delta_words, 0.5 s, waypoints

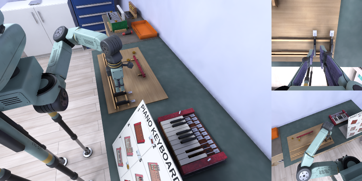R -112 542 536, 1 100 0, 29 0 -96, 19. Base. Camera 641, -3 73 68, 100 4 0

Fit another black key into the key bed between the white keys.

R left 13 down 18 away 4 tipleft 1 B500500500
